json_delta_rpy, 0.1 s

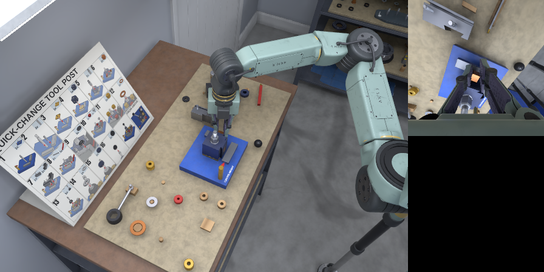R 679 -42 78, 0 0 -100, -89 -46 0, 15. Base. Camera 421 551 906, 28 -53 -80, -87 -48 1

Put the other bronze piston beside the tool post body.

{"arm": {"position": {"x": -0.2, "y": 2.5, "z": 0.4}, "grip": 0.10}}
